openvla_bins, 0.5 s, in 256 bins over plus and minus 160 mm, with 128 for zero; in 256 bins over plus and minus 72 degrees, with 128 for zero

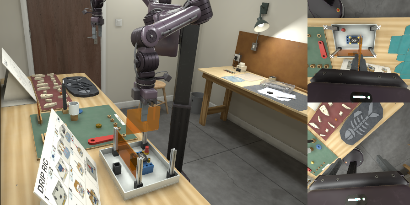R -382 -451 1661, -8 92 39, 12 -38 92, 110. L -37 54 895, -7 92 39, 40 39 -83, 2. Base. Camera 655, 8 -92 -39

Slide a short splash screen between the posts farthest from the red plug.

128 128 128 128 128 128 255 172 163 91 128 121 125 0 128 128 128
